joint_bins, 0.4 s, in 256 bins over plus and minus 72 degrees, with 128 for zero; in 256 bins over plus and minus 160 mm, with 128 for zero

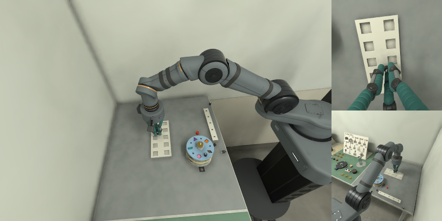R joints 24 -18 54 65 -20 72 27, 677 -115 43, 0 -1 -100, 80 60 0, 12. Torso joints 748. Base. Camera 597 338 711, 3 -67 -74, -100 5 -9

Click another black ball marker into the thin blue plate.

137 109 101 162 131 119 137 14 127 128 128 128
